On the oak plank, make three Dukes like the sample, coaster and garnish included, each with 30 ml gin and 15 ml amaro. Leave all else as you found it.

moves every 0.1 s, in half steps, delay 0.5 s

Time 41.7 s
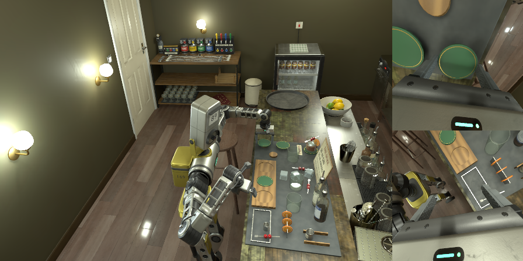C532 R534758515527587542584500446110e474752454 L590802672500600500403500522089e527759707

L481498387e558460457
L483498387e560462449
L483500389e561466441
L484500399e556468438
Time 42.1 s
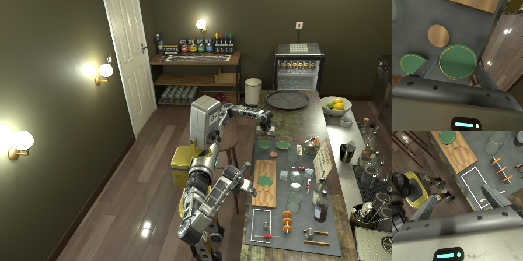C532 R534758515527587542584500446110e474752454 L587797654500600501403500522089e534754703

L486498414e545472443
L491498441
L494500467
L498500486
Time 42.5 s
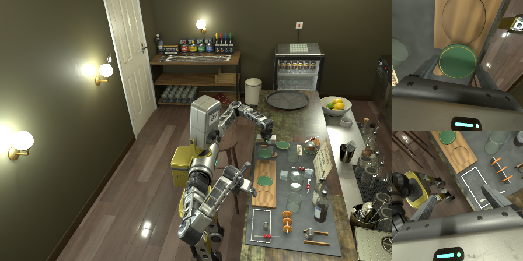C532 R534758515527587542584500446110e474751454 L583797630500600501403500522089e546746694

L499500494
hold
hold
hold
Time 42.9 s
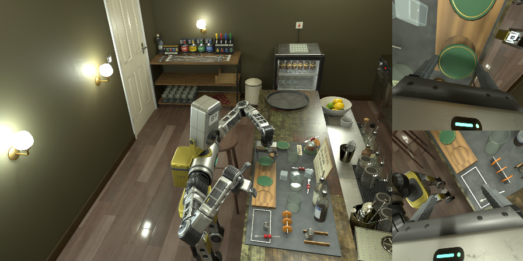C532 R534758515527587542584500446110e474752454 L581796614500600501403500522089e557740682

L500516498
L500530498500498500500
L500536498
L500532500
L500522500
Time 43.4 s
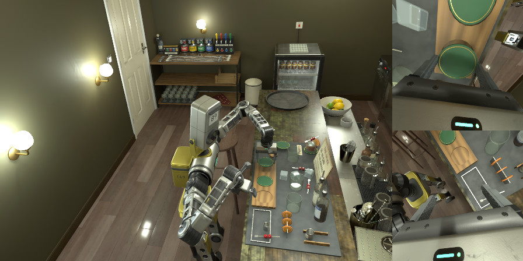C532 R534758515527587542584500446110e474752454 L580797612500600500403500522089e558740681

L500512500
L500506500
L500504500
hold
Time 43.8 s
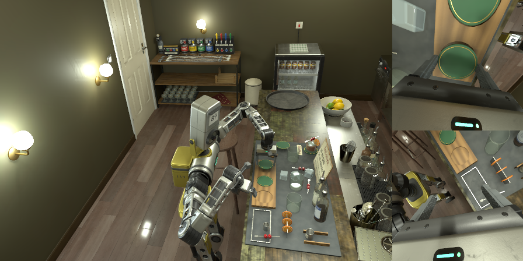C532 R534758515527587542584500446110e474752454 L580802612500600500402500521089e559742680

L500500500500500500512
L500500500
hold
hold
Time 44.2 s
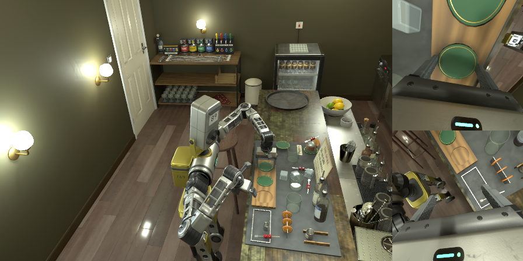C532 R534758515527587542584500446110e474752454 L580805612500600500402500522089e559743680

hold
hold
L500472504500502500500
L500446516500506500500
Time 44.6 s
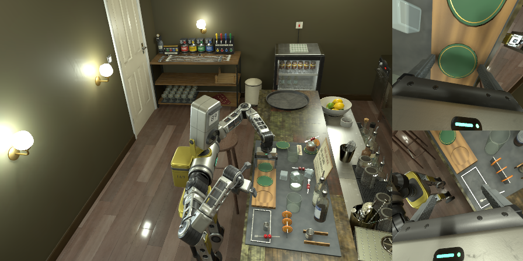C532 R534758515527587542584500446110e474752454 L580805612500600500402500522101e559744680

L502446549500518500500
L504466583500530500503e446510564
L512482600500538500500e440520567
L522490601500540500503e445528556
L539492597500538500500e455528543
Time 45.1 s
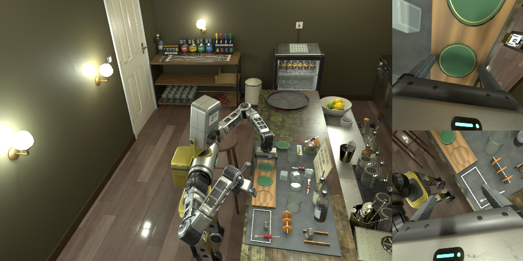C532 R534758515527587542584500446110e474752454 L580803612500600500402500522101e559743681

L553492595500538500503e469520526
L568492587502538500500
L579494578502536500500
L591496565502534500500
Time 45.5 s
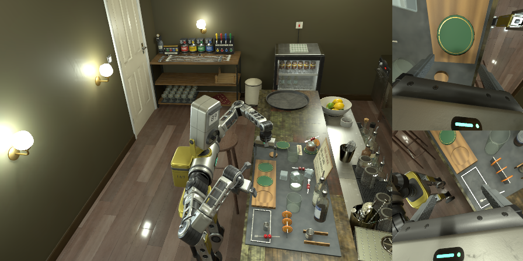C532 R534758515527587542584500446110e474752454 L581795627500600500409500541104e549744692

L596496558502530498500
L589494549500526498500
L578494541500522498500
L555498529500516498500
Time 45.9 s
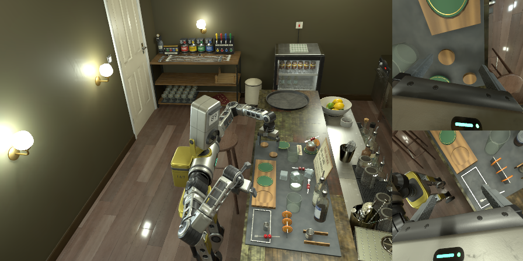C532 R534758515527587542584500446110e474752454 L592793647500600499423500564110e542749698

L533500514502510498500
L518498504
L508498501500502498500
hold
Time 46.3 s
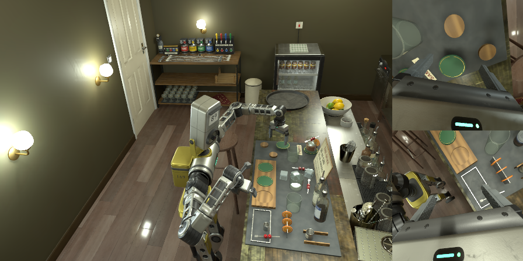C532 R534758515527587542584500446110e474752454 L611792661499600499439500580110e548748694

L500500500500500500500
hold
hold
L500524500e496500503
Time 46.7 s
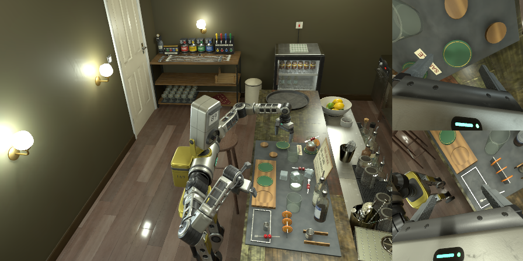C532 R534758515527587542584500446110e474752454 L619791665500600500446500584110e552747690

L500548502
L502558502
L500556500
L500542500
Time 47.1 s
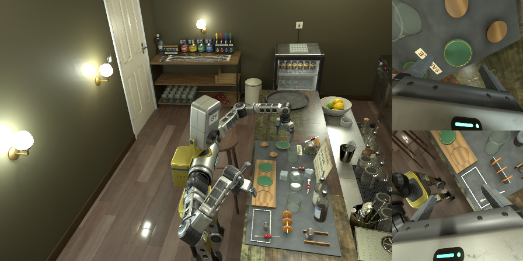C532 R534758515527587542584500446110e474752454 L619791665500600500446500584110e552747690

R500500500 L500526500
L500514500
L500508500
hold
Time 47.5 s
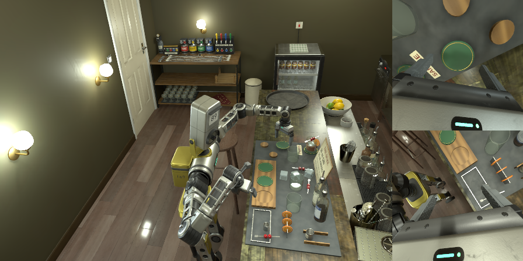C532 R534758515527587542584500446110e474751454 L619799666500600500446500584110e552749690

hold
L500500500500500500487
hold
hold
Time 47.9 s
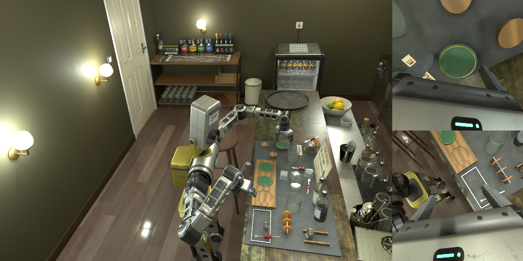C532 R534758515527587542584500446110e474751454 L619806665500600500446500584110e552752691

hold
hold
hold
L500500500500500500495
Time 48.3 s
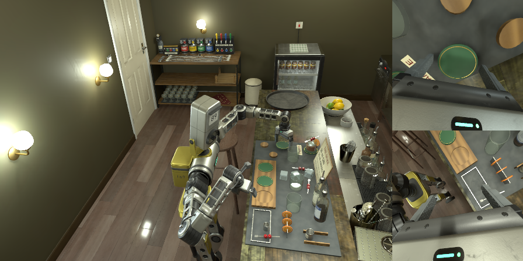C532 R534758515527587542584500446110e474751454 L619806665500600500446500584097e552752691

hold
L500500500500500500495
hold
L500500500500500500495
hold
L500500500500500500495
hold
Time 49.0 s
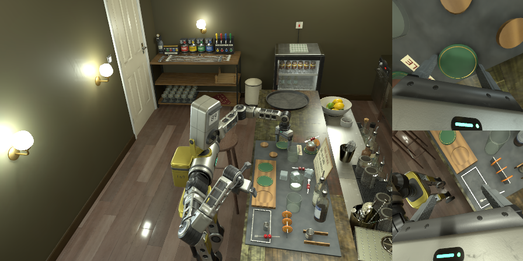C532 R534758515527587542584500446110e474751454 L619807665500600500446500584092e552752691

hold
L498472498
L491448489
L466450462
L443470435e482486512
L431486421e482488512
L427496417
L425500417
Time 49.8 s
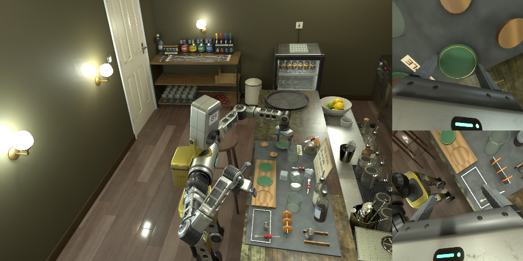C532 R535758515527587542584500446110e474751454 L619805665500600500446500584088e551751691

L425500417
L425500417
L428500415e516484482
L430500411e523478473
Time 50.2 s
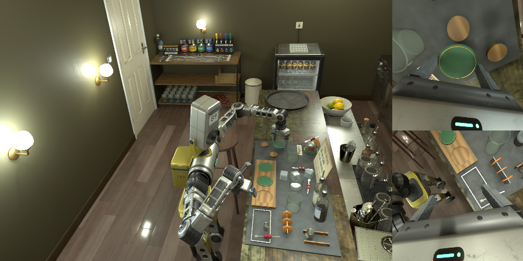C532 R534758515527587542584500446110e474752454 L609797653501600500446500584088e549748693

L434500410e533478460
L441500406e540478448
L449500403e544470435
L458500398
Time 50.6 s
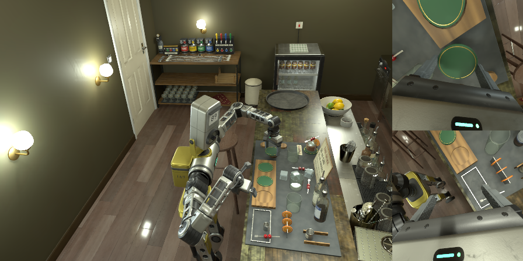C532 R534758515527587542584500446110e474751454 L593797636500600500446500584088e549748692

L464500395
L473500392
L479500391e537478396
L483498391e529482395
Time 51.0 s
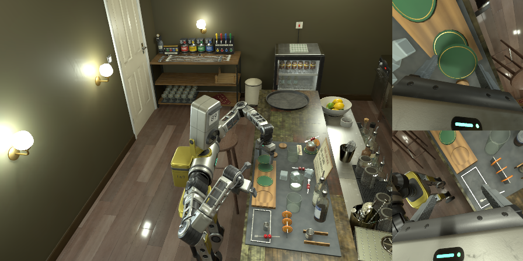C532 R534758515527587542584500446110e474751454 L579797617500600500446500584088e555743684

L485498391e521486392
L487500390e513492391
L489500392e505496392
L490500402
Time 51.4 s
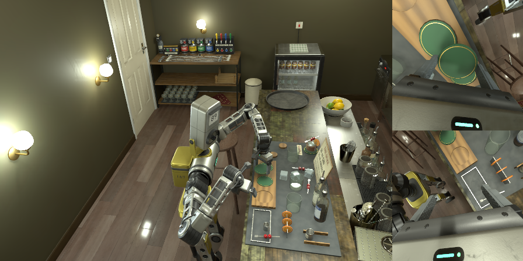C532 R534758515527587542584500446110e474751454 L572797594500600500446500584088e566737666

L490498418
L494498447
L498500470
L500500486
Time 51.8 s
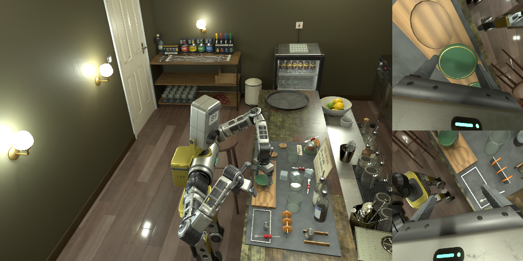C532 R534758515527587542584500446110e474751454 L568797571500600500446499584088e571734642

L499500494500502500500
hold
hold
hold
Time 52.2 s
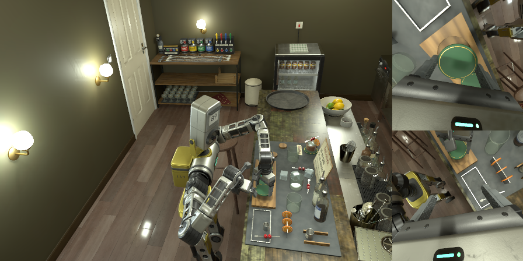C532 R534758515527587542584500446110e474751454 L566797553500600500446500584088e570735625

L502514500
L502530500500498500500
L500536502e504510498
L500532502
